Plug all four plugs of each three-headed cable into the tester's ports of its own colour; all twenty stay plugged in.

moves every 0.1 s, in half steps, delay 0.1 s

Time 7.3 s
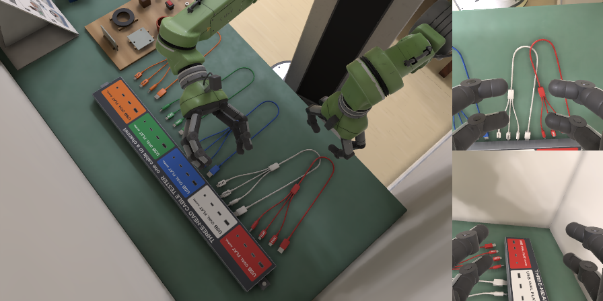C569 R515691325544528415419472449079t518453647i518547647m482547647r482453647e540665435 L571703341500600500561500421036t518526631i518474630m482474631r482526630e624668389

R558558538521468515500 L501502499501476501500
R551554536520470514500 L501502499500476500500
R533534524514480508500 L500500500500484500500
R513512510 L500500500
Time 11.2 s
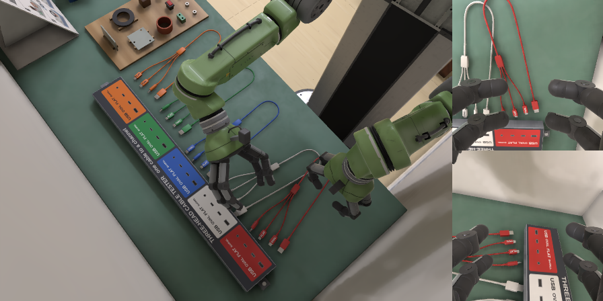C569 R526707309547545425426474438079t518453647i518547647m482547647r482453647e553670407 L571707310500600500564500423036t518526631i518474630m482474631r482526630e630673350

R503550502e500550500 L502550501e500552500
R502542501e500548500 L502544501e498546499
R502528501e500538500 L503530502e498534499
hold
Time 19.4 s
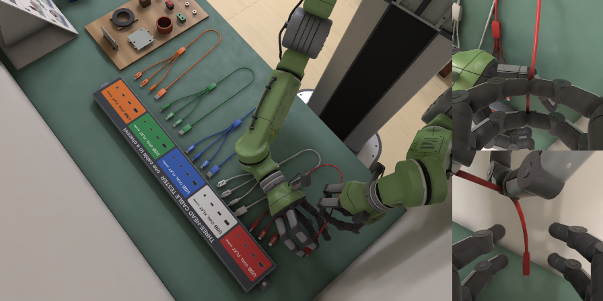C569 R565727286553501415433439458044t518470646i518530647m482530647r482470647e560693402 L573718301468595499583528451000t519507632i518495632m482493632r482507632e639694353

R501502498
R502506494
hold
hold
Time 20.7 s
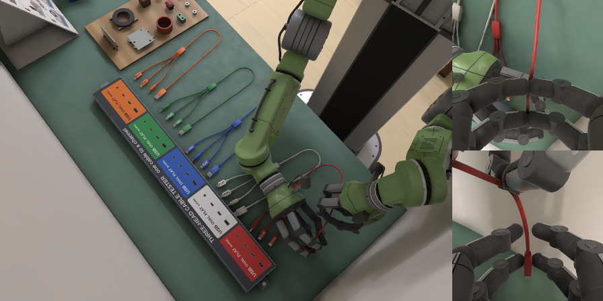C569 R565728285553501415433439458008t518488647i518512647m482511647r482489647e560693401 L573718301468595499583528451000t519507632i518495632m482493632r482507632e639694353

Rm500493499r500507499
Rm500491498r500509498
Rm500489497r500511497
Rm500488495r500512495
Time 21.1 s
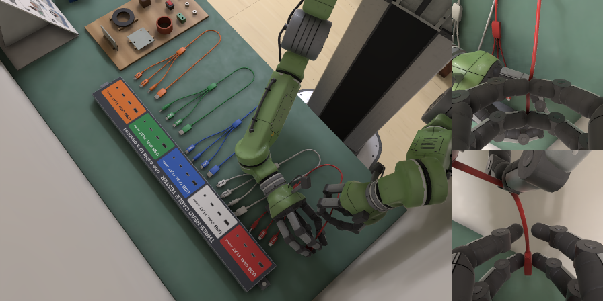C569 R565728285553501415433439458008t518488647i518512647m482510648r482490648e560693401 L573718301468595499583528451000t519507632i518495632m482493632r482507632e639694353

Rm500486493r500514493
Rt500503500i500496500m500496499r500504499 Lt500486489i500521484m500522483r500478483
Rt500505500i500494500m500496499 Lt500492492i500513489m500514488r500486488
Rt500505500m500497499r500503499 Lt500506498i500496497m500497496r500503496
Rt500505500i500495499m500496498 Lt500516499i500483499m500485499r500516499
Rt500510495i500484492m500479490r500521490 Lt500518501i500480500m500482500r500518500
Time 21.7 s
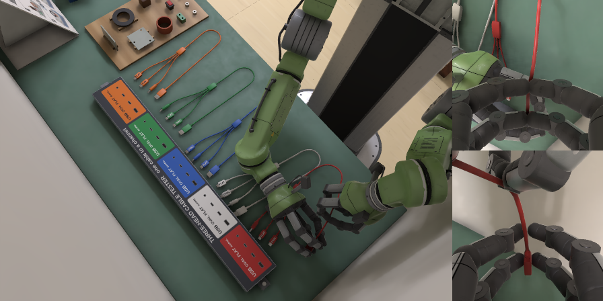C569 R565728285553501415433439458000t518493647i518507647m482510648r482490648e560693401 L573718301468595499583528451000t519509630i518494629m482493629r482507630e639694353

Rt500525484i500464474m500459472r500542472 Lt500513500
Rt500520487i500470480m500464478r500536477 Lt500504500i500493500m500493500r500507500
Rt500511492i500480488m500474485r500527485 Li500498500
Rt500504497i500490495m500483492r500517492
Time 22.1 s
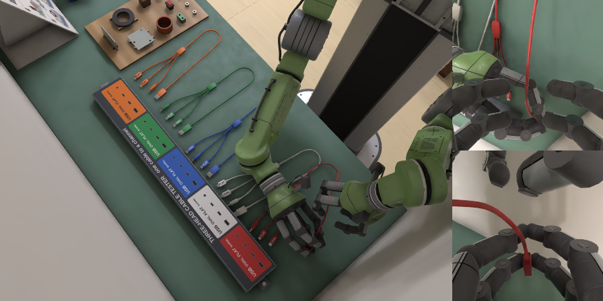C569 R565728285553501415433439458000t518495645i518505646m482509647r482491648e560693401 L573718301468595499583528451033t519524631i518476630m482476631r482524631e639694353

Rt500498500i500500499m500492497r500509497
Rt500499500 L500492503
Rt500499499r500509496 L502456507
R500498503t500500499 L504424515499502494500
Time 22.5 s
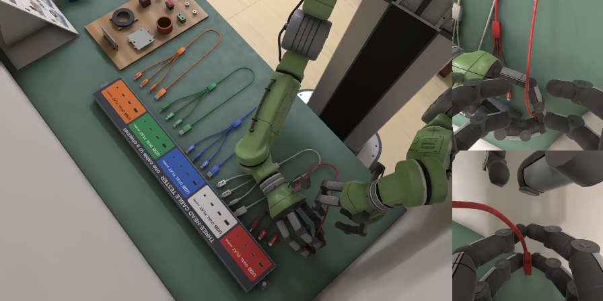C569 R565728285553501415433439458000t518492646i518506645m482510648r482490648e560693401 L573717301468595499583528451032t519524631i518476630m482476630r482524630e639693352

R495498506504500498500t500517490i500476485m500468481r500533480e500502500 L504432545500506483500e494434505
R487498511508500496500t500532477i500458463m500450457r500550456 L504468575500510473500
R483496513509498494500t500535472i500455454m500446446r500555446 L499508589499512467500
R484500515509498494500t500528478i500461464m500451456r500550456 L492538586498512469500
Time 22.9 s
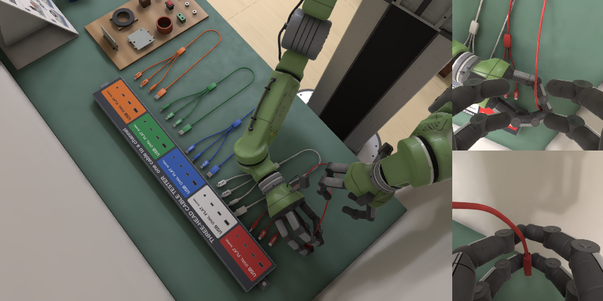C569 R563728286553503415432442455000t518495643i518504644m482508647r482491647e559693402 L574706312481598500583516447032t519524631i518476630m482476630r482524630e639682355

R479496515508500493500t500522484i500467474m500456466r500544466 L480562572499508477500
R475498517508500493500t500516489i500475482m500463475r500538475 L471582556501506486500
R474498518506498495500t500509494i500483489m500470483r500530483 L466590547501504488500
R477498518505498496500t500503498i500492496m500479490r500521490 L466584542500504490500
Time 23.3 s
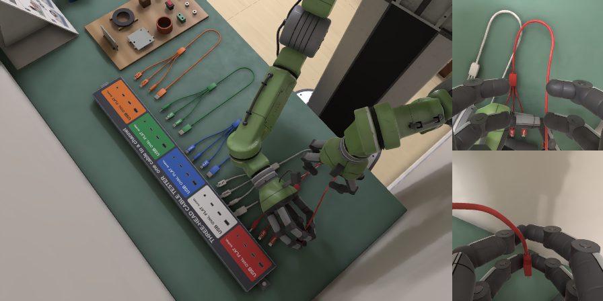C569 R559727289554505416430448452000t518494643i518504643m482508647r482491647e558692403 L570721325496600500582503442032t519524631i518476630m482476630r482524630e636687357

R486498512t500496501i500502502m500489496r500512496 L480552527
R495498506t500495502i500506503m500492497r500509497 L493518512
Rt500496501
Rt500506497i500492495m500480490r500521490
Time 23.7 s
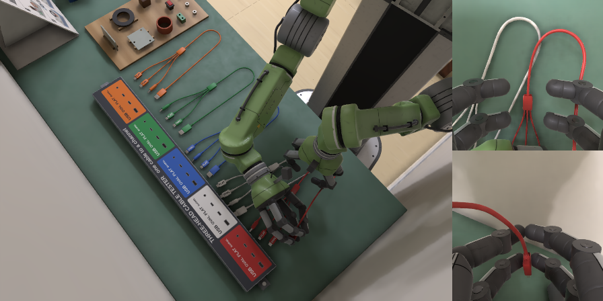C569 R556727291555506417430449450002t518489644i518507645m482509648r482490648e558692404 L566730330500600500581500441032t519524631i518476630m482476630r482524630e634690357

Rt500525485i500467475m500458469r500543469 L503500500
Rt500537471i500453452m500445444r500555443
Ri500457456m500445444r500555443
Rt500528479i500462466m500450454r500551453
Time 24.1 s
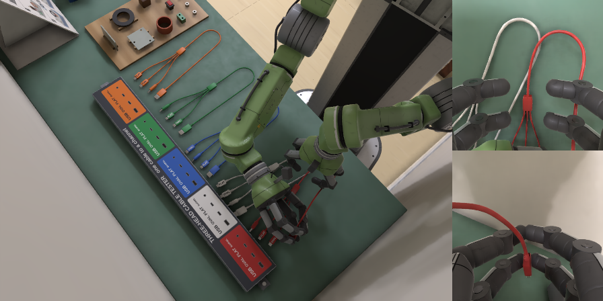C569 R556727291555506417430449450000t518495641i518503642m482508647r482492647e558692403 L566730330500600500581500441032t519524631i518476630m482476630r482524630e635690357

Rt500521485i500468474m500454464r500546463
Rt500515490i500475482m500461473r500540472
Rt500509494i500483489m500468481r500532480
Rt500503498i500492496m500476488r500524488
Rt500497501i500502501m500486494r500515494
Rt500494503i500507504m500492497r500509497
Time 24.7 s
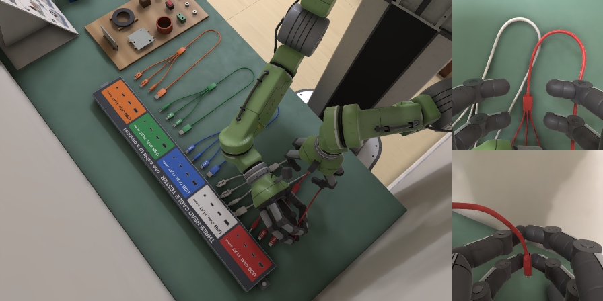C569 R556727291555506417430449450000t518492642i518504642m482509647r482491648e558692403 L566730330500600500581500441032t519524631i518476630m482476630r482524630e635690357

hold
Rt500507497i500491495m500478489r500523488
Rt500527484i500465474m500456468r500544467
Rt500539470i500452451m500444442r500556441
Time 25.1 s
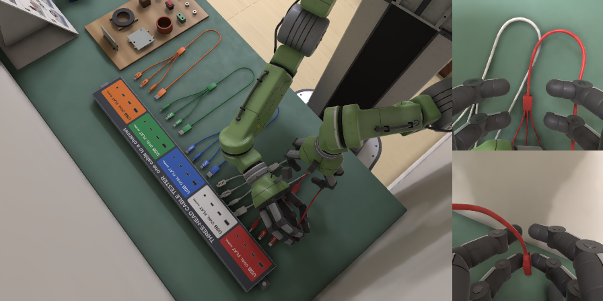C569 R556727291555506417430449450000t518492642i518504643m482509648r482491648e558692403 L566730330500600500581500441032t519524631i518476630m482476630r482524630e635690357

Rt500535471m500445440r500556439
Rt500531474i500458457m500446444r500555443
Rt500526479i500463466m500450454r500552453
Rt500520485i500468475m500455464r500547463
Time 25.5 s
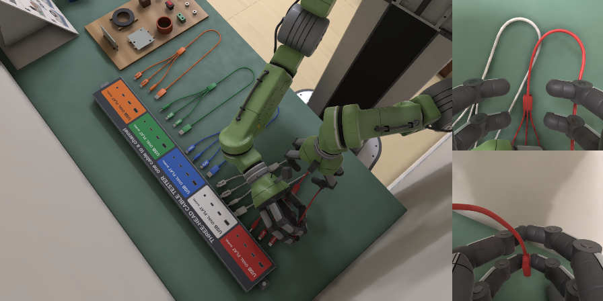C569 R556727291555506417430449450000t518495641i518504642m482508647r482491647e558692403 L566730330500600500581500441032t519524631i518476630m482476630r482524630e635690357

Rt500514489i500475482m500461472r500541471
Rt500509494i500483489m500468480r500534479
Rt500504498i500492496m500476488r500526487
Rt500498502i500501502m500485494r500516493
Rt500494503i500507504m500492497r500509496
hold
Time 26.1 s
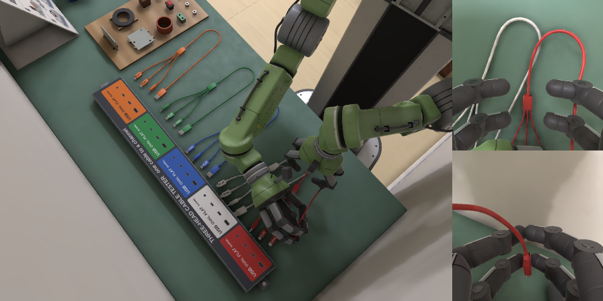C569 R556727291555506417430449450000t518490643i518505643m482509648r482490648e558692403 L566730330500600500581500441032t519524631i518476630m482476630r482524630e635690357

Rt500503499i500496498m500483492r500518492
Rt500523487i500469479m500460472r500541472
Rt500537473i500453455m500446447r500555447
Rt500535471i500456453m500445440r500556439
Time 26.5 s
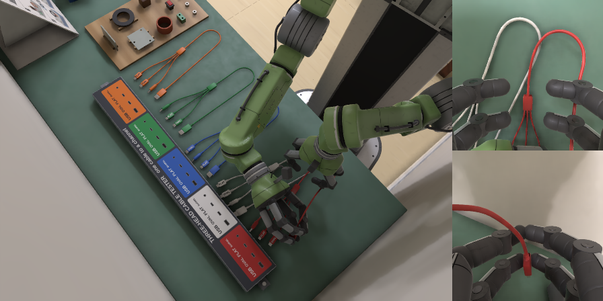C569 R556727291555506417430449450000t518494641i518503642m482508647r482491647e558692403 L566730330500600500581500441032t519524631i518476630m482476630r482524630e635690357

Rt500531475i500459459m500447446r500554445
Rt500525481i500464468m500451457r500550456
Rt500519486i500470476m500456466r500545465
Rt500513491i500477484m500463475r500539474
Rt500507495i500486491m500470483r500531482
Rt500502499i500494498m500479490r500523489
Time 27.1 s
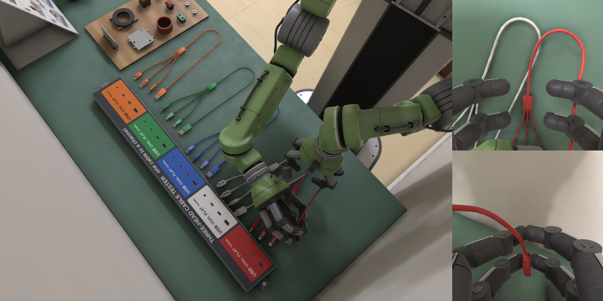C569 R556727291555506417430449450000t518493641i518503642m482508647r482491648e558692403 L566730330500600500581500441032t519524631i518476630m482476630r482524630e635690357

Rt500496502i500504503m500488495r500513495
Rt500494503i500507504m500492497r500509496
hold
Rt500509496i500487493m500475487r500526486
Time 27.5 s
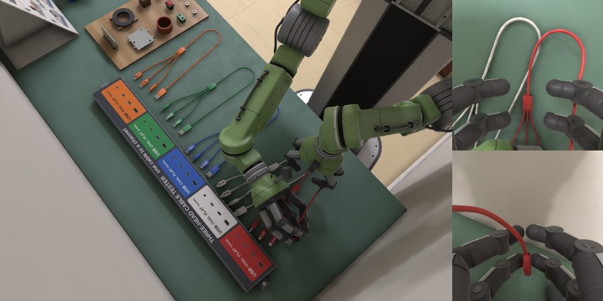C569 R556727291555506417430449450005t518488643i518509645m482509648r482490648e558692403 L566730330500600500581500441032t519524631i518476630m482476630r482524630e635690357

Rt500528483i500463471m500455465r500546464
Rt500539469i500452448m500444439r500557439
Rt500532475i500459459m500447446r500555445
Rt500526481i500464468m500451456r500551455
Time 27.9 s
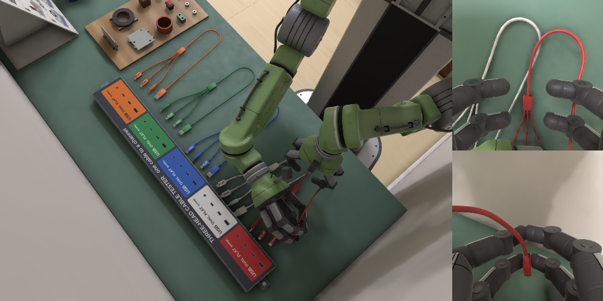C569 R556727291555506417430449450000t518495641i518503641m482507646r482491647e558692403 L566730330500600500581500441032t519524631i518476630m482476630r482524630e635690357

Rt500520487i500470477m500457467r500545466
Rt500514491i500477484m500463475r500539474
Rt500508495i500485491m500470483r500532482
Rt500501499i500494497m500479490r500523489
Rt500496502i500503502m500488495r500513495
Rt500494503i500507504m500492497r500509497
Rr500510496
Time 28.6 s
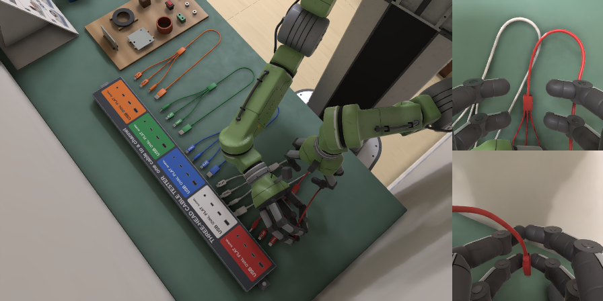C569 R556727291555506417430449450000t518491642i518505643m482509648r482490648e558692403 L566730330500600500581500441032t519524631i518476630m482476630r482524630e635690357

Rt500509496i500487493m500475487r500526486
Rt500528483i500463471m500455465r500546464
Rt500539469i500452448m500444439r500557438
Rt500531476i500459460m500447448r500554447 L498516493500502500500
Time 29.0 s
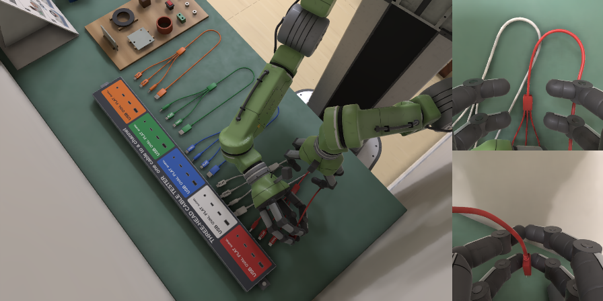C569 R556727291555506417430449450000t518494641i518503642m482508647r482491648e558692403 L566730330500600500581500441032t519524631i518476630m482476630r482524630e635690357

Rt500525482i500465470m500452458r500550457 L489550475500504500500
Rt500519487i500471478m500458468r500544467 L485570467500504500500
R500500500t500513492i500478486m500464477r500538476 L491562478500502500500
Rt500506496i500487492m500472484r500530483 L503542490500504500500
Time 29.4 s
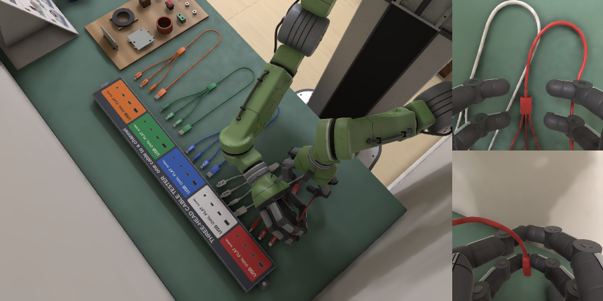C569 R556727291555506417430449450000t518495641i518504642m482508647r482491647e558692403 L564740325500600500580500440032t519524631i518476630m482476630r482524630e632694355

Rt500500499i500495498m500481491r500521490 L515522489499508502500
Rt500494502i500505503m500490496r500511495 L523508482499514502500
Rt500494503i500507504m500492497r500509497 L527502477500518500500
L528498476500520500500
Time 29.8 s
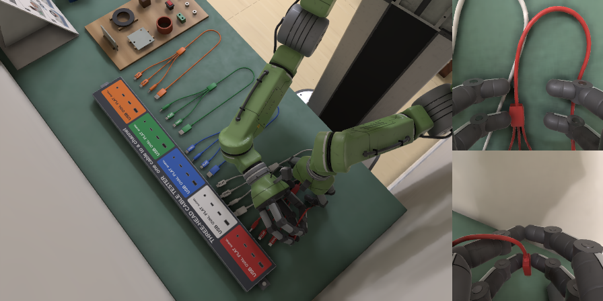C569 R556727291555506417430449450000t518490642i518505643m482509648r482490648e558692403 L567744322500600500575500434032t519524631i518476630m482476630r482524630e635695356

Rt500514494i500482490m500471484r500531483 L529492477500520500500
Rt500531480i500459466m500452461r500550459 L524480488500518500500
Rt500539469i500452448m500445440r500557438 L516464505500512500500
Rt500531476i500459460m500448448r500554446 L511462515500508500500
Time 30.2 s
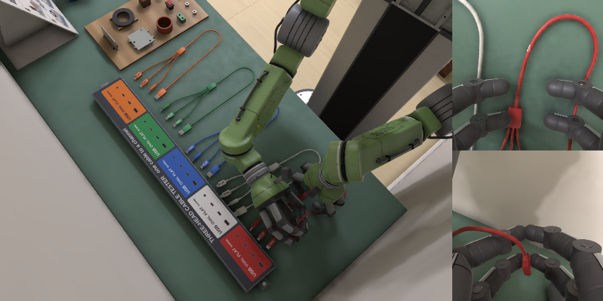C569 R556728291555506417430449450000t518494641i518503642m482508647r482491648e558692403 L572742318500600500566500424032t519524631i518476630m482476630r482524630e638694356

Rt500525482i500465469m500452458r500550456 L506476512
Rt500518487i500471477m500458468r500545466
Rt500513492i500478485m500464477r500538475
Rt500506496i500486492m500472484r500530483
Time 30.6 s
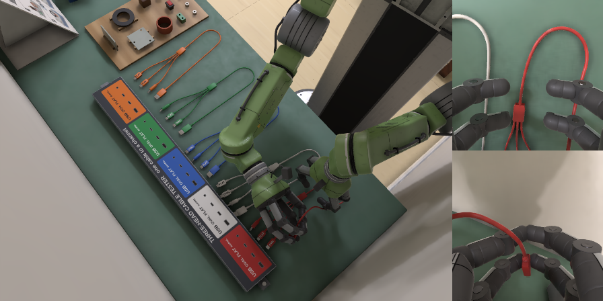C569 R556727291555506417430449450000t518495641i518504642m482507647r482491648e558692403 L573738320500600500564500423032t519524631i518476630m482476630r482524630e638693357

Rt500500499i500495498m500481491r500521490
Rt500494502i500505503m500490496r500511495
Rt500494503i500507504m500492497r500509496
Rr500510496
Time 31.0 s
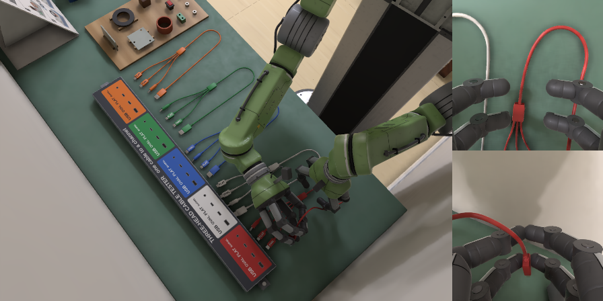C569 R556727291555506417430449450000t518490642i518505643m482509648r482490648e558692403 L573738320500600501564500423032t519524631i518476630m482476630r482524630e638693357

Rt500515493i500480487m500469481r500533480
Rt500533479i500458464m500451458r500551457
Rt500538470i500453449m500445440r500557439
Rt500532474i500459458m500447445r500555444
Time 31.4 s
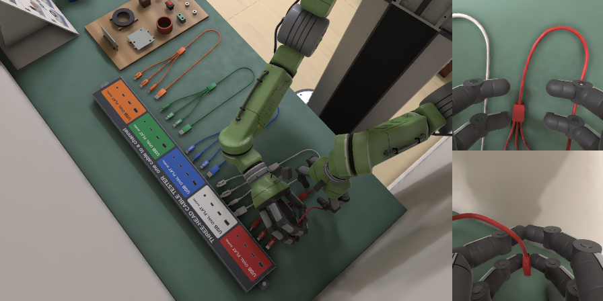C569 R556727291555506417430449450000t518494641i518503642m482508647r482491647e558692403 L573738320500600501564500423032t519524631i518476630m482476630r482524630e638693357

Rt500526481i500463468m500450456r500551455
Rt500520486i500469476m500456466r500546465
Rt500514490i500476483m500462474r500540473
Rt500508494i500484490m500470482r500532481
Rt500502498i500493497m500478489r500524488
Rt500497502i500502502m500487495r500514494
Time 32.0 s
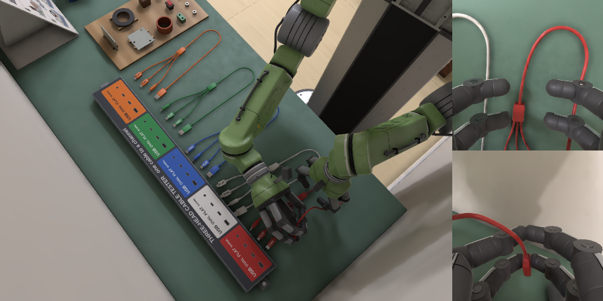C569 R556727291555506417430449450000t518493641i518503642m482508647r482491648e558692403 L573738320500600501564500423032t519524631i518476630m482476630r482524630e638693357

Rt500494503i500507504m500492497r500509496
Rr500509497
Rt500504499i500495498m500483492r500518492
Rt500524487i500469478m500460472r500541472
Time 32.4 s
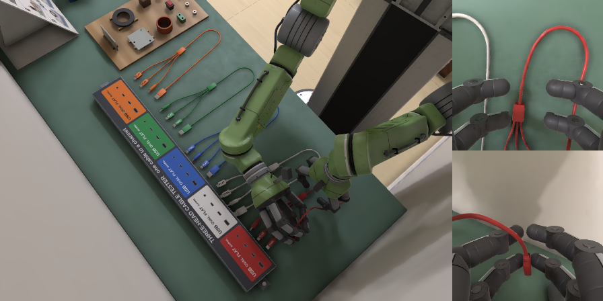C569 R556727291555506417430449450006t518488643i518509645m482509648r482490648e558692403 L573738320500600501564500423032t519524631i518476630m482476630r482524630e638693357

Rt500537473i500453454m500446447r500555446
Rt500534473i500457455m500445443r500556442
Rt500527479i500462465m500449453r500552452
Rt500521485i500468474m500455463r500547462
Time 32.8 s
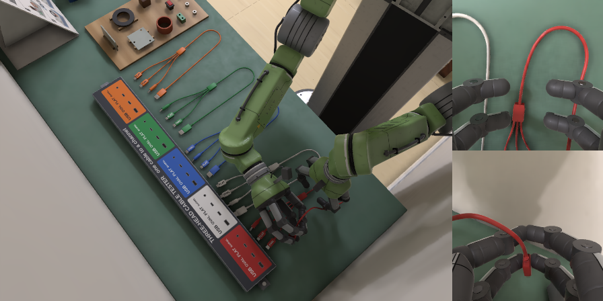C569 R556727291555506417430449450000t518495641i518504642m482507647r482491647e558692403 L573738320500600501564500423032t519524631i518476630m482476630r482524630e638693357

Rt500515489i500474481m500461472r500541471
Rt500509494i500482489m500468480r500534479
Rt500503498i500491496m500476488r500526487
Rt500498501i500500501m500485494r500516493
Rt500494503i500507504m500492497r500509496
Rr500509496
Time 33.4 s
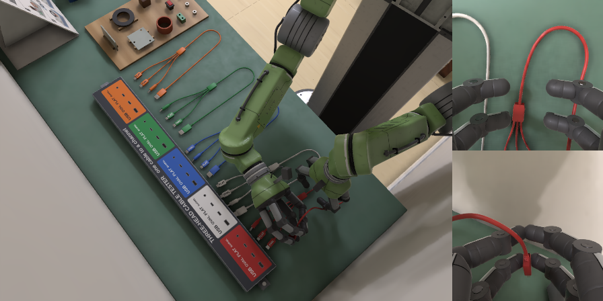C569 R556727291555506417430449450000t518490642i518505644m482509648r482490648e558692403 L573738320500600501564500423032t519524631i518476630m482476630r482524630e638693357

Rt500502499i500497498m500483492r500518491
Rt500522487i500470478m500460472r500541472
Rt500536473i500454454m500446447r500555446
Rt500533473i500458455m500446442r500556442
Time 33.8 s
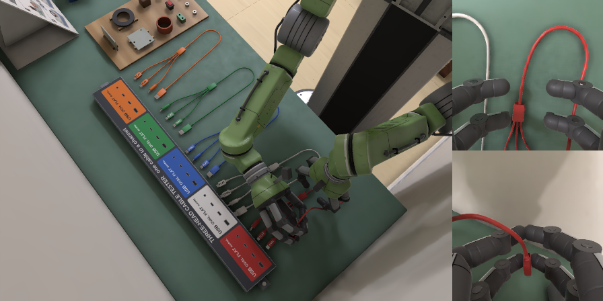C569 R556727291555506417430449450000t518494641i518503641m482508647r482491647e558692403 L573738320500600501564500423032t519524631i518476630m482476630r482524630e638693357

Rt500527480i500464466m500449453r500552452
Rt500521485i500469475m500455463r500547462 L500500503
Rt500515491i500476483m500461473r500541472 L500514507499508502500
Rt500509495i500484490m500468481r500534480 L498532516499516502500
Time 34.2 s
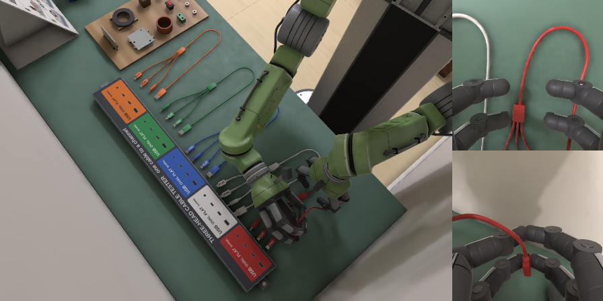C569 R556727291555506417430449450000t518494640i518504641m482508647r482491647e558692403 L572739321500600500562500422032t519524631i518476630m482476630r482524630e638694357

Rt500503499i500491496m500476488r500526487 L500540517500516500500
Rt500497502i500500501m500485494r500516493 L500534510
Rt500493503i500507504m500492497r500509496 L500522503
hold
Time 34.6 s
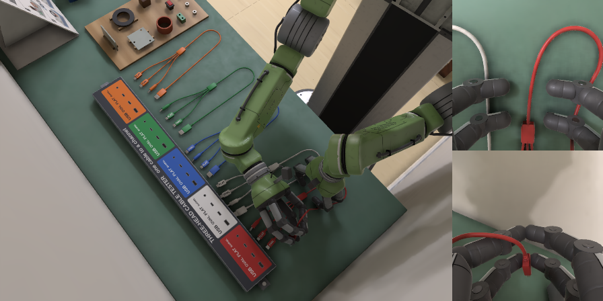C569 R556727291555506417430449450000t518490642i518506643m482509648r482490648e558692403 L572745322500600500557500418032t519524630i518476630m482476630r482524630e639695358

Rt500509496i500488494m500476487r500526486
Rt500528483i500463472m500455465r500547464 Lr500500501
Rt500539469i500452448m500445439r500557438 Li500500501m500500501
Rt500535472i500455452m500445440r500557439
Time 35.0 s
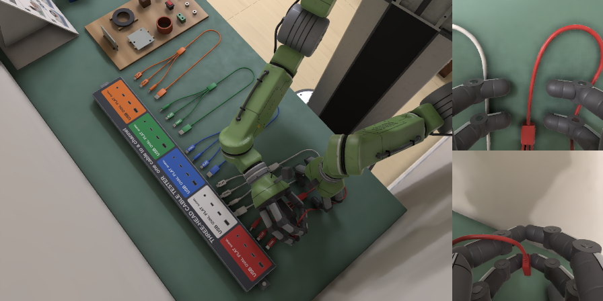C569 R556727291555506417430449450000t518495641i518503642m482507647r482491647e558692403 L572745322500600500557500418032t519524630i518476630m482476630r482524630e639695358

Rt500534473i500454453m500446441
Rt500534474m500446442r500556440
Lm500499501
Ri500452451
Rt500534474 Lt500496500i500504500m500504500r500496500
Lt500495500i500505500m500505500r500495500
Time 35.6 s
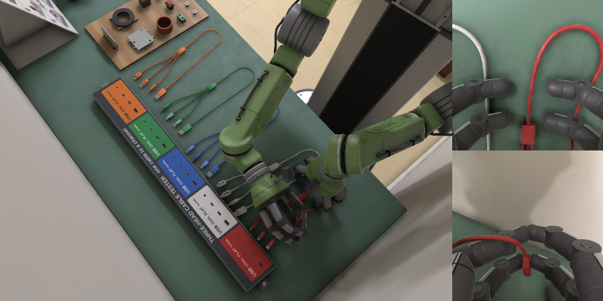C569 R556727291555506417430449450000t518497641i518505643m482507646r482491647e558692403 L572745322499600500557500418030t519523630i518477630m482477631r482523630e640696358

Ri500451450
Rt500534473 Lt500497500i500505500m500505500r500495500
Rt500535473i500450450 Li500504500m500505500r500496500
Lt500498500i500504500r500496500
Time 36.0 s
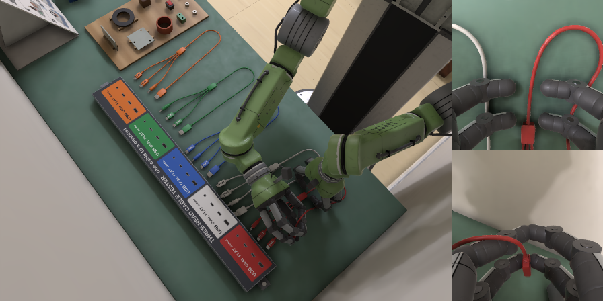C569 R556727291555506417430449450000t518497641i518505644m482507646r482491647e558692403 L572745322500600500557500418020t519518630i518483630m482483630r482518630e639696358

Ri500449449 Lt500497501i500504501m500504501r500496501
Lt500497501i500504501m500504501r500496501
Rt500534472i500449448r500556441 Lt500497501i500504501m500504501r500496501
Lt500496500i500505500m500505500r500495500
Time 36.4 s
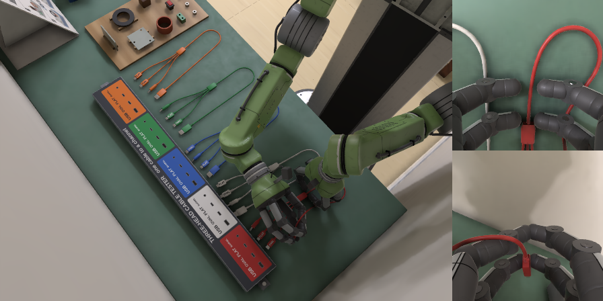C569 R556727291555506417430449450000t518498642i518506644m482507646r482491647e558692403 L572745322500600500557500418012t519515631i518487631m482488631r482514631e639696358

Lt500496500i500505500m500505500r500495500
Lt500496500i500505500m500505500r500495500
Lt500496500i500505500m500505500r500495500
Lt500496500i500505500m500505500r500495500
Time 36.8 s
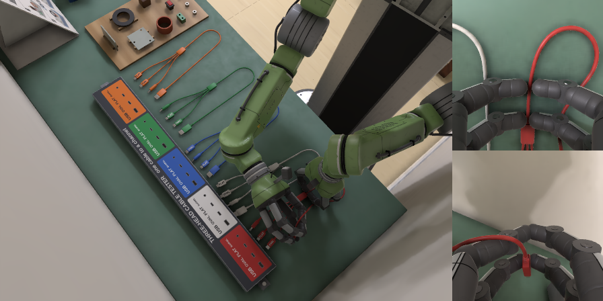C569 R556727291555506417430449450000t518498642i518506644m482507646r482491647e558692403 L572745322499600500557500418001t519510630i518493630m482493631r482509631e639696358

Lt500496500i500505500m500505500r500495500
Lt500496500i500505500m500506500r500494500
Lt500495500i500506500m500501499r500499499
Lt500498498i500503498m500504497r500496497
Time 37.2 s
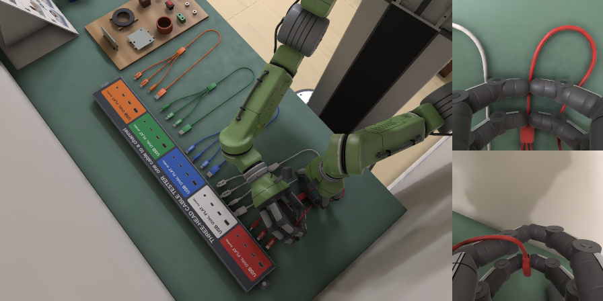C569 R556727291555506416430449451000t518498642i518506644m482507646r482491647e558692403 L572745322499600500557500418000t519508632i518495632m482494632r482508632e640695358

Lt500492495i500512492m500512492r500488492
Lt500488491i500518486m500519487r500481487
L505502504t500485490i500521484m500522484r500478484
L505490504
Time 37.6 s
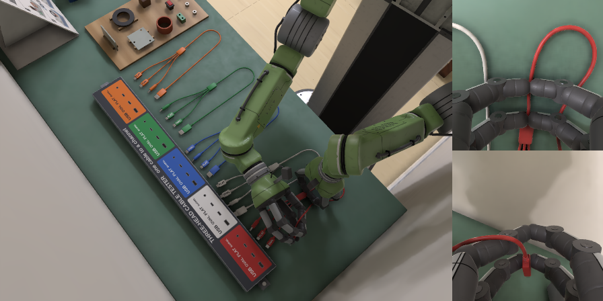C569 R556728291555506417430449450000t518498642i518506644m482507646r482491647e558692403 L572745322500600500557500418000t519508631i518495631m482494631r482507631e639695358

R495496496505500496500 L503478502
R477490488515500489500 L498468499t500488492i500518487m500519487r500482488
R459486478524500481500 L497466498t500492495i500513492m500513492r500487493
R450484471529498477500 L495464496t500493495i500511493m500512493r500489494
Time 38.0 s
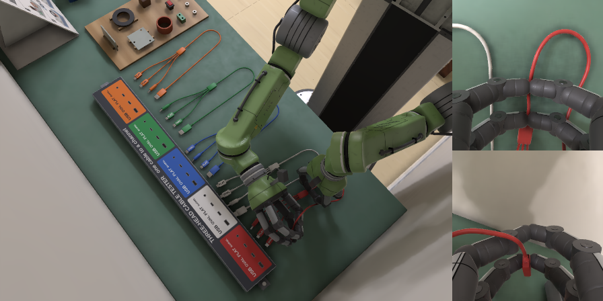C569 R552726288555509417426459446000t518498642i518506644m482507646r482491647e555690400 L572740322500600500557500418000t519508631i518495631m482494631r482507631e639694357

R448484469532498474500 L492462494
R448484469532498476500 L490460493
R448486469532500476500 L490460490
R448488469531500475500 L490460490
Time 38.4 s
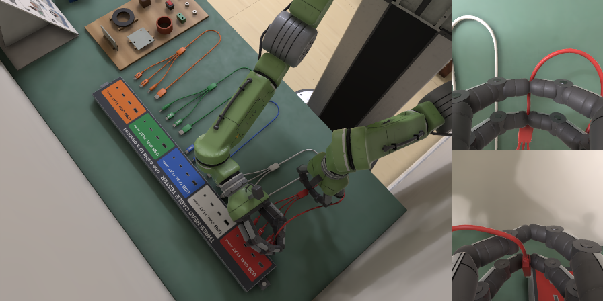C569 R541724282559517421422486439000t518498642i518506644m482507646r482491647e546684389 L570732320500600500557500418000t519508631i518495631m482494632r482508632e635691355

R455494470529498477500 L489460492
R475504469522498484500e466474462 L489460492e483468490
R492510474514500491500 L490464493e486466492
R502508487508500496500e485478474 L495478496e494482495
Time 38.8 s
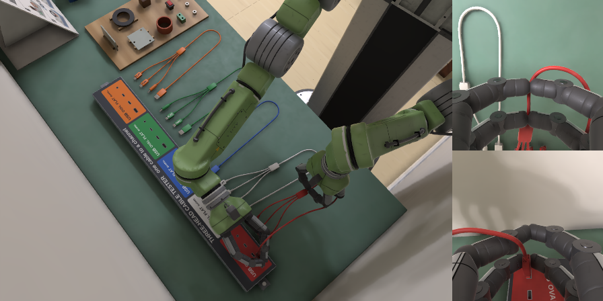C569 R535725275562522425422506437000t518498642i518506644m482507646r482491647e537678379 L567724318500600500557500418000t519508631i518495631m482494632r482508632e632685354

L502492501
L503498502
hold
hold
